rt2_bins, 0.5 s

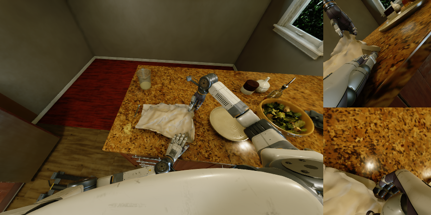R 514 -264 1018, -45 47 -76, 63 -43 -64, 36, tips 15 21 124, 21 72 125, 4 73 125, -12 73 122, -28 75 109. L 301 -151 869, 28 -28 -92, -70 59 -40, 29, tips 56 -104 74, 27 -144 96, 4 -153 102, -18 -144 97, -39 -123 85. Base. Head -9 53. Camera 122 -11 1597, 59 -10 -80, -16 -99 0

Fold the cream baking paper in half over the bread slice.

0 128 128 128 128 128 128 191 128 132 128 128 123 128 128 122 128 128 122 128 128 122 128 128 128 128 128 128 128 216 128 128 128 128 128 128 128 128 128 128 128 128 128 128 128 128 128 128 128 128
